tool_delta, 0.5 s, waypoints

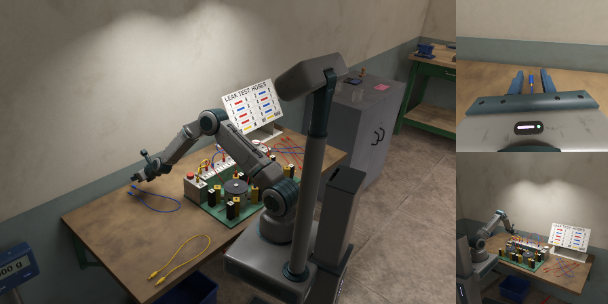R -426 1017 1446, -67 58 46, 55 -2 83, 36. Base. Camera 1094, 1 52 86, 100 -1 0

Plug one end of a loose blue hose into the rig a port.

R490497511501506501500 B500500500
